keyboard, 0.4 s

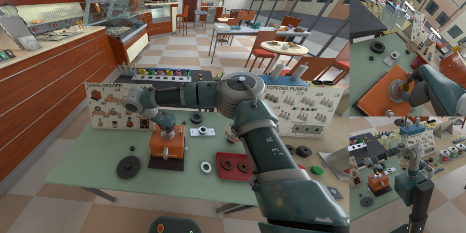R -36 448 348, 0 100 0, 100 0 8, 9, tips 16 30 124, 16 63 125, 7 45 63, -10 43 56, -22 41 51. Base. Head 6 46. Camera 635, 0 72 69, 100 0 0

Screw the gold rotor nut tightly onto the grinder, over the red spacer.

> q2 x9 thumb -2 -15 5 index -2 14 5
